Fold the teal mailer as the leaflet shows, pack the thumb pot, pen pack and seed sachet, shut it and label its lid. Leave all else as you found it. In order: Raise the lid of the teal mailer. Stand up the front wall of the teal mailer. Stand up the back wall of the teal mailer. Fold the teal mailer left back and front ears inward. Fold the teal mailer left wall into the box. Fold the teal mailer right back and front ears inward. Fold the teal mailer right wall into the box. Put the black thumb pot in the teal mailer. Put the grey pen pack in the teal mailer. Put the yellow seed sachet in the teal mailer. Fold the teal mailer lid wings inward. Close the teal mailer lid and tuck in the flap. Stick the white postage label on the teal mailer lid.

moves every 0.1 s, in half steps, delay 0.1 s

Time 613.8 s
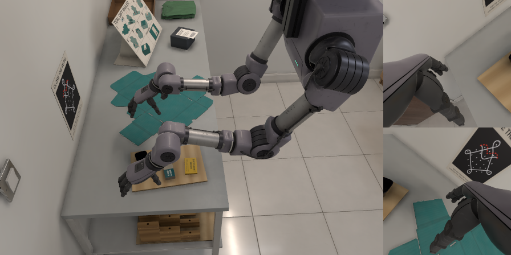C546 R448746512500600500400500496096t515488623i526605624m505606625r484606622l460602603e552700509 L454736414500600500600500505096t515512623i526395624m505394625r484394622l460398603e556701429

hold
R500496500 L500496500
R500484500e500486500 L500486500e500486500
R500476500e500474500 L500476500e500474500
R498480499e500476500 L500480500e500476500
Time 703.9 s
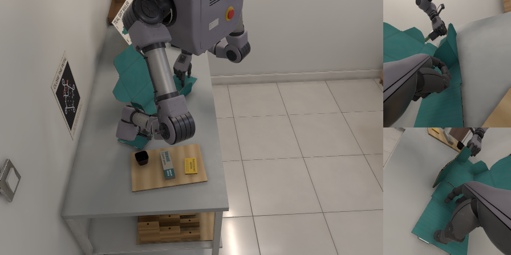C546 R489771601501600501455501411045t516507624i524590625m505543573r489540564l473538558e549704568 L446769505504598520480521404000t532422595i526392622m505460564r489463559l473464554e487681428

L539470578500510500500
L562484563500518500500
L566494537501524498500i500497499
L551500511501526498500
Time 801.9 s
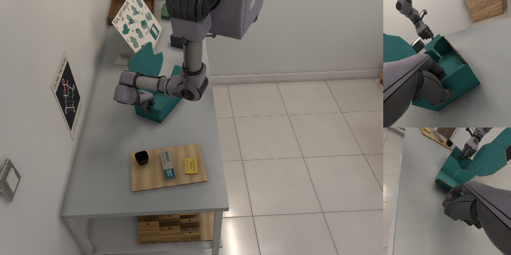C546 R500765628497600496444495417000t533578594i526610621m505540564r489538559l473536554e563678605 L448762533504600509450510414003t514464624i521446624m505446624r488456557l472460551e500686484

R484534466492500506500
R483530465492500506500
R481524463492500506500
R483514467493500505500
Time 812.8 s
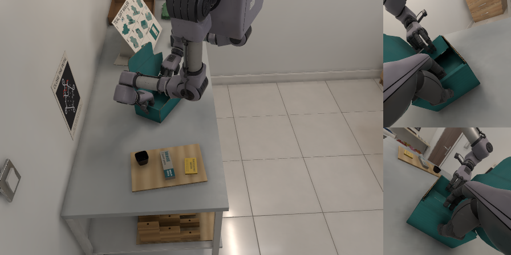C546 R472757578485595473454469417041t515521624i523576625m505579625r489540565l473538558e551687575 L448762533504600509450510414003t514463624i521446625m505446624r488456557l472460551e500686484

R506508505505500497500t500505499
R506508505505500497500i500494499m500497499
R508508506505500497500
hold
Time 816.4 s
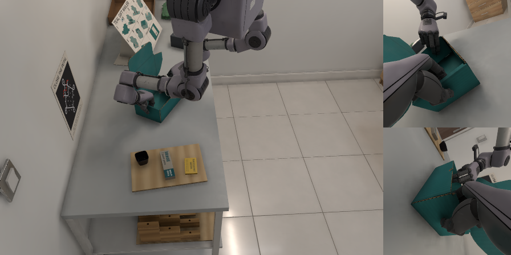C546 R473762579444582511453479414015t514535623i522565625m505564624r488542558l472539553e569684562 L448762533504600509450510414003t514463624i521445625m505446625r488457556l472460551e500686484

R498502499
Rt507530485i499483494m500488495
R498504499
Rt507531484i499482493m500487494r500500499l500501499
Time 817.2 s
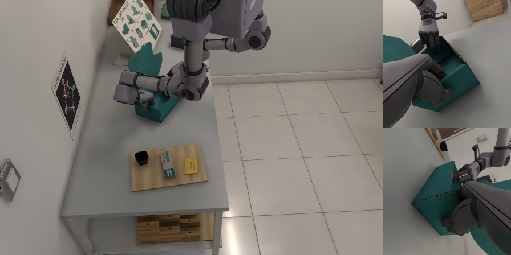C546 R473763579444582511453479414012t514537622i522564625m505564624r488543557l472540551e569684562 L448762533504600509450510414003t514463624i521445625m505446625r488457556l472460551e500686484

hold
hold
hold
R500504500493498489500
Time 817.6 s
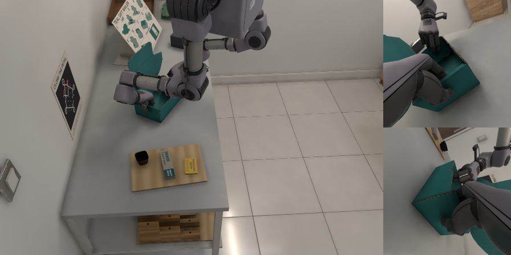C546 R473763579444582511453480414012t514537622i522564625m505564624r488543557l472540551e569684562 L448762533504600509450510414003t514463624i521445625m505445625r488457556l472460551e500686484

R499506502488494480500
R496506502485494477500
R496508502484494476500
R496510502482494475500t508532483m500487494
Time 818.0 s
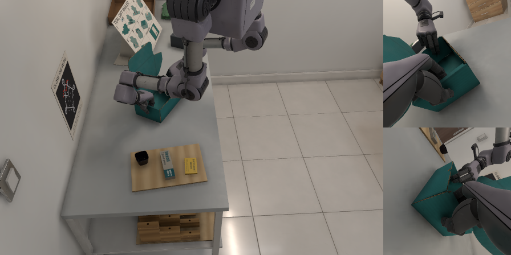C546 R473762579453588505454480414011t514537622i522563625m505563623r488543556l472540551e565685563 L448762533504600509450510414003t514463624i521445625m505446625r488457556l472460551e500686484

R496512502483496473500
R496514502483496473500t505532483m500487494
R496516502482494472500
R496518502480494470500
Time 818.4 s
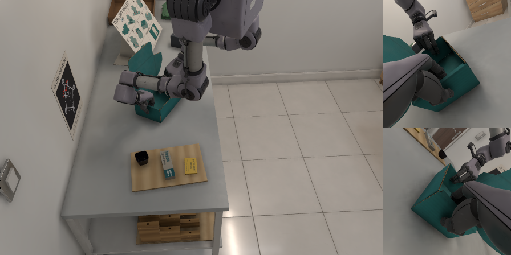C546 R473762579467594495454480414010t514536622i522561624m505561623r488543555l472540551e559686566 L448762533503600509450510414003t514463624i521445625m505446625r488457556l472460551e500686484

R497520500482496469500
R498522499486498473500i499488495r500500501
R498526499492500478500m500495497
R498526496494500479500
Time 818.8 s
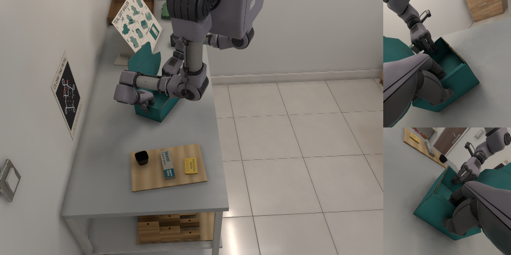C546 R473762579482598488454481413004t510535622i521554622m505555621r488544556l472540551e552687569 L448762533503600509450510414003t514463624i521445625m505446625r488457556l472460551e500686484

R498524496494500482500
R498524496
hold
hold
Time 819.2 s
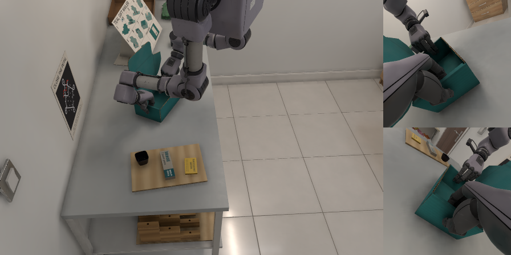C546 R473762580488599490454485412004t510536622i521555622m505556621r488544556l472540551e549687568 L448762533503600509450510414003t514463624i521445625m505446625r488457556l472460551e500686484

R501522493499506504500
R504520493505508519500
R506516490506508524500
R507512488508508528500
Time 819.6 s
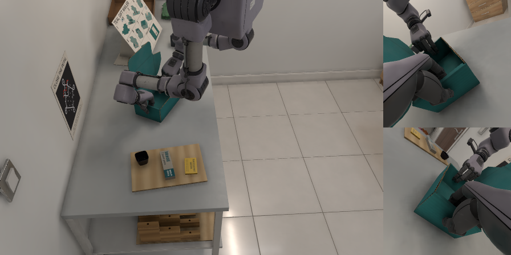C546 R472763580479598494453484413004t511537622i521556622m505557621r488544556l472540551e553687567 L447762534504600509450510414003t514463624i521445625m505446625r488457556l472460551e500686484

R505508488510508532500
R505506488513508534500t509530485m500492496
R505504488514508533500
R503502490513506532500
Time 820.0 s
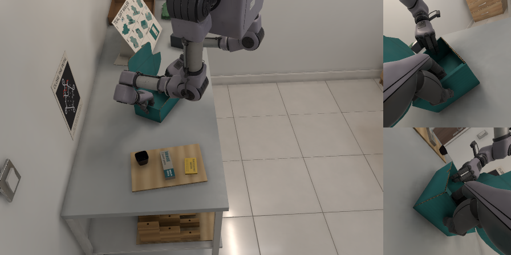C546 R473763579456590504453481414004t511539621i521556622m505558622r488543556l472540551e563685563 L447762533503600509450510414003t514463624i521445625m505446625r488457556l472460551e500686484

R502500494509504521500
Rm500490495
R498500496500500503500
R498500496
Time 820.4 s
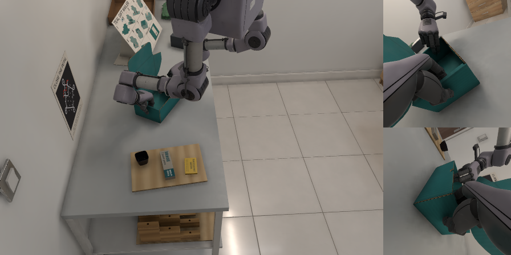C546 R473763579445583511453480414004t511539621i521556622m505559623r488543556l472540551e568684562 L447762533503600509450509414003t514463624i521445625m505446625r488457556l472460551e500686484

hold
hold
R500502497
R498502499
R498502499
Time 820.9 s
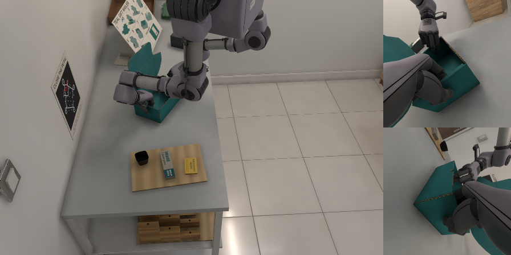C546 R473763579444582511453480414004t511539621i521556622m505559623r488543556l472540551e568684562 L447762533503600509450509414003t514463624i521445625m505446625r488457556l472460551e500686484

R500502500t508529485m500489493
hold
R500502500
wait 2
R499502502494498492500
R499502502489494483500
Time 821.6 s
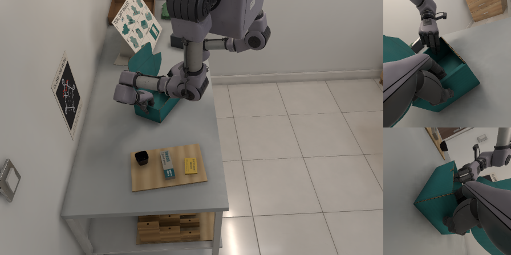C546 R473763579444582511453479414004t511539621i521557622m505559622r488543556l472540551e568684562 L447762533503600509450509414003t514463624i521445625m505446625r488457556l472460551e500686484

R496504502488494477500
R496504502487494476500t507528486
R497506500487494476500
R496508502487494476500
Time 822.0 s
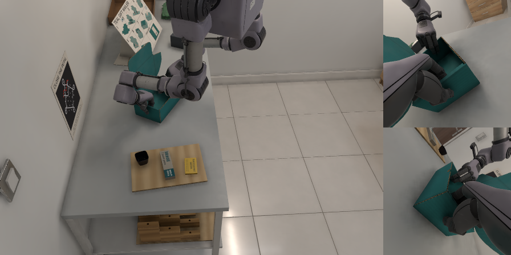C546 R473763579457590501453479414004t511540621i521557623m505559622r488543556l472540551e563685565 L447762533503600509450509414003t514463624i521445625m505446625r488457556l472460551e500686484

R496508499487494476500
R496510499485494474500
R494512500485494474500t508529485m500491497
R494516500485496474500
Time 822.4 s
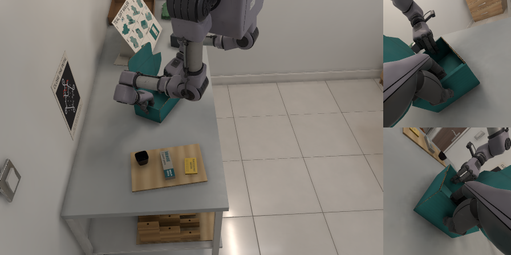C546 R473763579473596491454479414004t511539621i521557623m505559621r488544556l472540551e556687568 L447762533503600509450509414003t514463624i521445625m505446625r488457556l472460551e500686484

R496518499489498475500
R497522497495498481500t508530484m500492496
R498524496497498482500
R498526496498500480500
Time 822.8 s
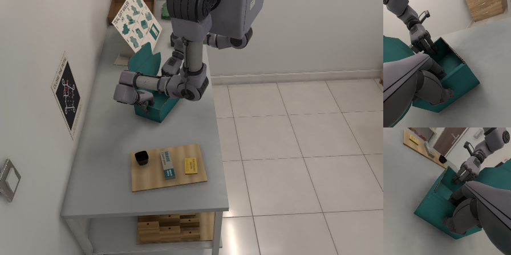C546 R472762579484598487454481413004t511538622i521557623m505558622r488544555l472540551e550687570 L447762533503600509450509414003t514463624i521445625m505446625r488457556l472460551e500686484

hold
hold
hold
R503522497t504517493i500494498m500496498r500500501 L504498501t503478492i499510496m500510495
R503518497t500501500i500500501m500499500r500500501 L504494501t500499500i500501500m500501500
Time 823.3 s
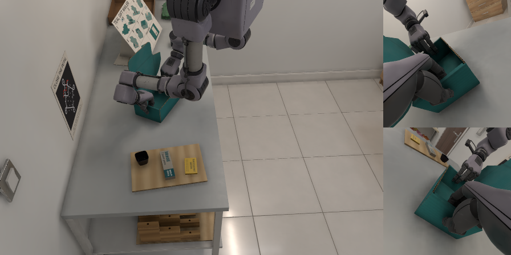C546 R472762579487598488454484413004t511538622i521556623m505557621r488543555l472540551e549687569 L447762533503600509450509414003t515463624i521445625m505446625r488457556l472460551e500686484

R503514497t500499500i500501500m500501500r500500501 L504490501t500501500i500499500m500499500
R503510497r500500501 L503488500
R503504497t501500499i500501499m500502500 L501488498t500499499i500499499m500499499
R503498497i500502500 L500486500t500499499i500499500m500499500
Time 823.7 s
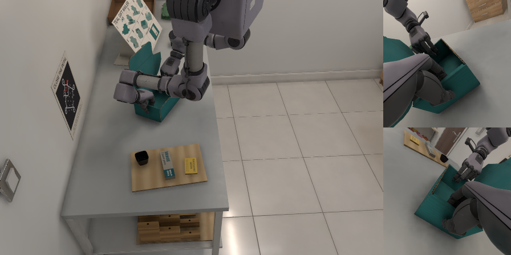C546 R472762579489599487453484413008t511534623i521557623m505558622r488543554l472540551e548688569 L448760533504600509450510414008t515467625i521444625m505445625r488457556l472460551e501686484

R503480497t501497500i501506501m500505501 L500476500t500503499i500495500m500495500
R500464500t502490501i501510502m500510502r500499502l500498504 L500474500t500506499i501491500m500491500r500502504l500501504
R500474500t504488502i501510502m500509503r500497507l501498505 L500486500t501511499i501489500m500488500r500503507l501503505
Rt503492501m500506502r500499507l501498506 Lt500511500i501488500m500488500l501502506
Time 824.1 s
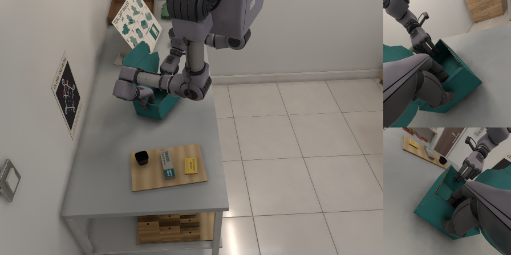C546 R473757579492599486453484413017t512531623i522563624m505563623r488543556l472540552e549687568 L448755533504599509450510414015t515469624i522439625m505440625r488457557l472460552e503686485

R500500500t502498501r500499505l500499504 L500500500t500510501i501488501m500488501r500501505l500501504
R500500500r500499505l500500503 Lt500509501i501488501m500489501r500500503l500500503
Rl500500502 Lt500510500i501489500m500489500r500500502l500500502
Ri500501500 Lt500511500i501489500m500489500
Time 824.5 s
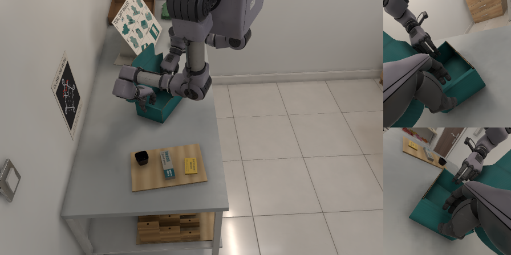C546 R473756579492599486453484413031t515523624i522569625m505569625r489541563l473538558e549687568 L448755533504600509450510414043t515482624i523424626m505425625r489460565l473462558e503686485

Lt500510500i501491500m500490500
hold
Li500498500r500500501
R500500500
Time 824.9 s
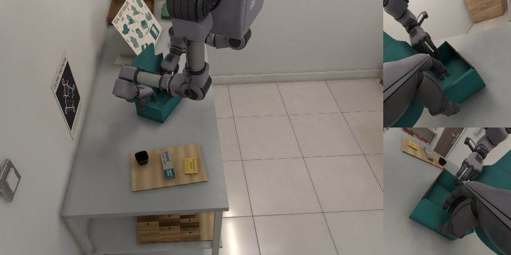C546 R473756579492599486453484413031t515524624i523570625m505569625r489540566l473538559e549687568 L448755533504599509450510414067t515494624i524412626m505412626r489460565l473462559e503686485

R503482500499498502500 L502494494507498495500
R506462500496496502500 L505484488513494490500
R506454500495496503500 L507482485517492489500
R509450502495496503500 L507480485517492489500
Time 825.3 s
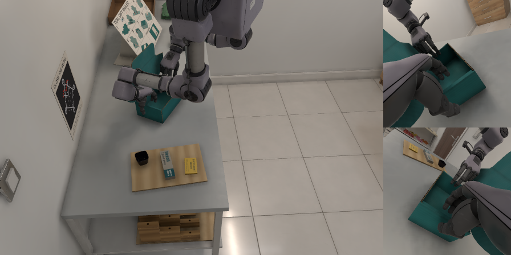C546 R473752579492598485454483413031t515524624i523570625m505569625r489540566l473538559e551687569 L449753532507599514452516414068t515495624i524412626m505411626r489460566l473462559e503686481

R537454518 L507470482516494490500
R573458538 L505458478515496492500
R586468541500508494500 L501470449507486495500
R578472534502520488500 L495488410498472499500
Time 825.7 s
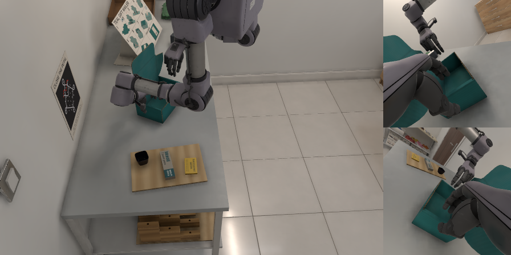C546 R481742583491598483456480412031t515524624i523570625m505569625r489540566l473538559e562686575 L450746529513596526458529414068t515495624i524412626m505411626r489460566l473462559e504687471

R567478520504532485500 L493500387494464500500
R561484515508540481500 L492500389494462500500
R559486513510544479500 L491500390494462500500
R555484512510546479500 L489500386493462502500
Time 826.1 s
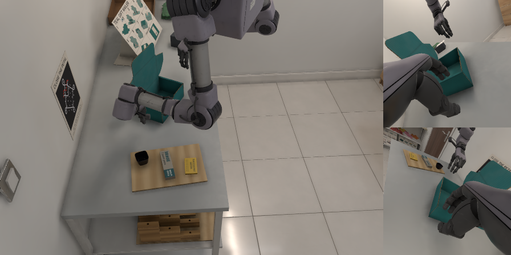C546 R497737589498599488436490424031t515524624i523570625m505569625r489540566l473538559e583678582 L449744507507596526480527406068t515495624i524412626m505411626r489460566l473462559e510683444

R557484514511546478500 L493500387493462502500
R557484514511546478500 L492500386493462502500
R558486512511546478500 L490500387493462502500
R555486512511544478500 L491500393494462500500
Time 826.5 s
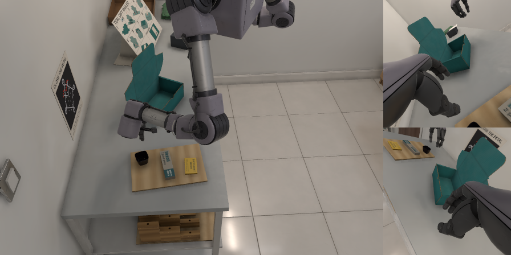C546 R510733592511599493413507451031t515524624i523570625m505569625r489540566l473538559e598668581 L447744482499598522508522403068t515495624i524412626m505411626r489460566l473462559e511667414

R555486515509544476500 L494500427496474502500
R555486515509546476500 L496500471
R557486519511546478500 L498502499
R558486515511544478500
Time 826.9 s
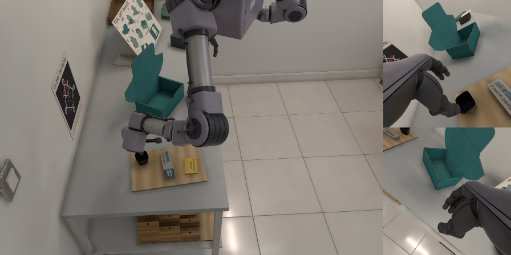C546 R522729595526596494404525484031t515524624i523570625m505569625r489540566l473538559e607661578 L446744467495598519526519405068t515495624i524412626m505411626r489460566l473462559e508654400

R558486515512546476500
R557486516512544476500
R538492511506530484500
R515496504
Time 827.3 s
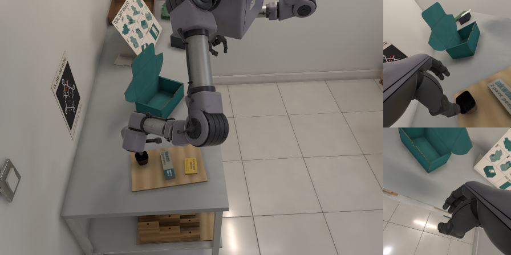C546 R535726599539592490410540519031t515524624i523570625m505569625r489540566l473538559e613654575 L446744467495598519525519405068t515495624i524412626m505411626r489460566l473462559e508654400

hold
hold
hold
hold
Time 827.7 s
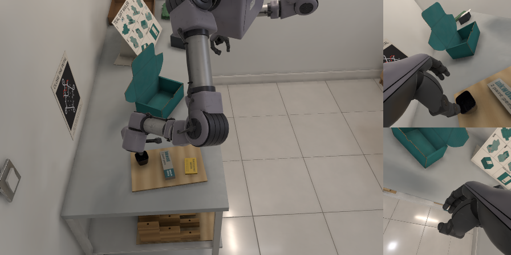C546 R537725599540591489412542524031t515524624i523570625m505569625r489540566l473538559e614653576 L446744467495598518525519405068t515495624i524412626m505411626r489460566l473462559e508654400

hold
R499500502
hold
R499500502
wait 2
L500534500500498500500
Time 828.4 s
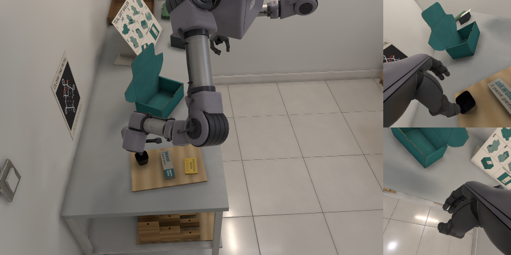C546 R537725599541591489412542524031t515524624i523570625m505569625r489540566l473538559e614653577 L446744467495598518525519405068t515495624i524412626m505411626r489460566l473462559e508654400

L498568499
L500580503
R498500499 L497578500
L500560500
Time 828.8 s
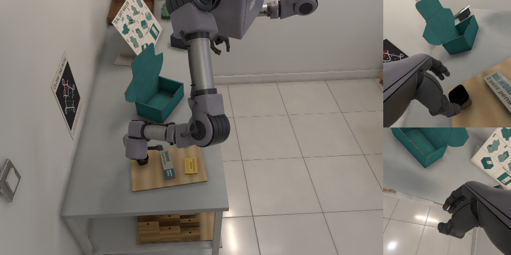C546 R537725600541591489412542524031t515524624i523570625m505569625r489540566l473538559e614653576 L446756467495598519526519405068t515495624i524412626m505411626r489460566l473462559e510663409

L500540500
L500524500
L501512498
L501504498
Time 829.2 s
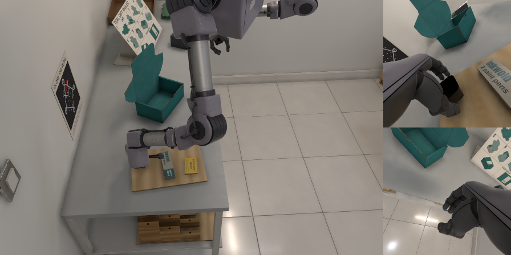C546 R537725599541591489412542524031t515524624i523570625m505569625r489540566l473538559e614653576 L446766467495598519526519405068t515495624i524412626m505411626r489460566l473462559e509669416

L500502500
hold
hold
Lt500497500i500501500m500502500
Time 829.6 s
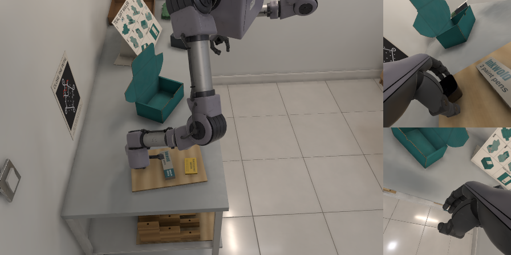C546 R537725599541591489412542523031t515524624i523570625m505569625r489540566l473538559e614653576 L446766467495598518526519405068t515495624i524412626m505411626r489460566l473462559e509670417

Lt500494500i500504500m500505500
hold
Lt500495500i500504500m500505500
Lt500495500i500504500m500505500
Li500504500m500505500
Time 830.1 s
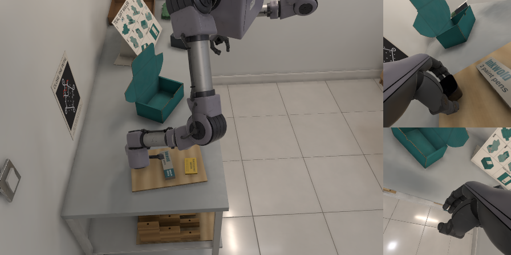C546 R537725599541591489412542523031t515524624i523570625m505569625r489540566l473538559e614653576 L446766467495598518526519405057t515489624i524416626m505417626r489460566l473462559e509670417

Lt500496500i500505500m500505500
Lt500496500i500505500m500506500
Lt500496500i500505500m500506500
Lt500496500i500505500m500506500
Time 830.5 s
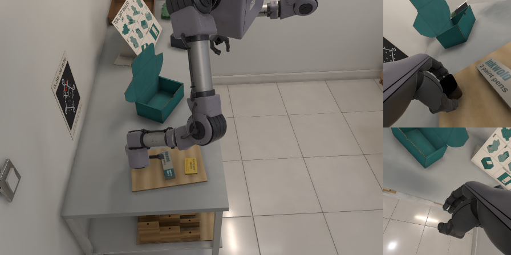C546 R537725599541591489412542523031t515524624i523570625m505569625r489540566l473538559e614653576 L446766467495598518526519405047t515484624i523422626m505424626r489460566l473462559e509670417

Lt500501500i499506500m500500499
Lt500497500i500502500m500502499r500500499
Lt501491499i500502499m500503499r500500498l500500499
Lt501486498i500503499m500506499r500500497l500500497
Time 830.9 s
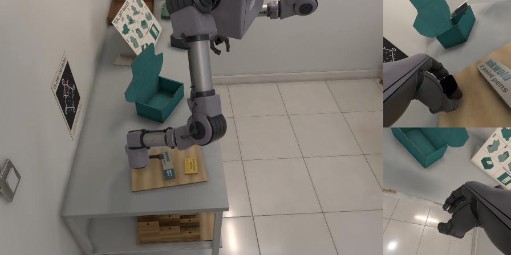C546 R537725599541591489412542523031t515524624i523570625m505569625r489540566l473538559e614653576 L446766467495598518526519405045t515485624i523425626m505425625r489460566l473462559e509670417

Li500504499r500500497
Li500506499m500507498r500500497
Lr500500497l500500498
Lr500500497l500500498
Lr500500497l500500498
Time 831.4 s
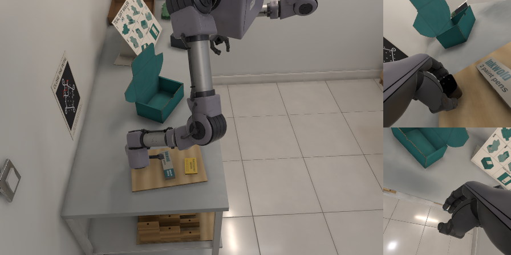C546 R537725599541591489412542523031t515524624i523570625m505569625r489540566l473538559e614653576 L446766467495598518526519405042t515482624i523425625m505426625r489459561l473462555e509670417

Lr500499497l500499498
hold
Lr500499498l500499498
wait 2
L500492500r500499499l500499499
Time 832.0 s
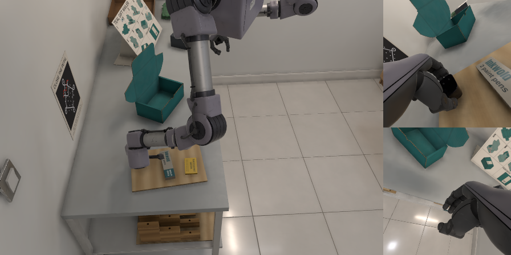C546 R537725599541591489412542523031t515524624i523570625m505569625r489540566l473538559e614653576 L446766467495598518526519405042t515482624i523425625m505426625r488458557l473461552e509670417

L500482500
L500468497
L498452499
L498430499
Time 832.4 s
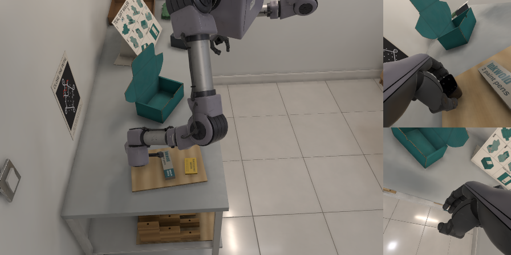C546 R537725599541591489412542523031t515524624i523570625m505569625r489540566l473538559e614653576 L446762467495598518526519405042t515482624i523425625m505426625r488457556l472460551e510667414

L500408500
L501400498
L500404500
L500440503
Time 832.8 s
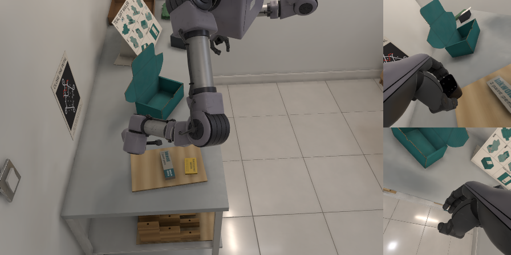C546 R537725599541591489412542523031t515524624i523570625m505569625r489540566l473538559e614653576 L446744466495598518526519405042t515482624i523425625m505426625r488457556l472460551e509654400

hold
R502500501501500498500
R500500500
hold
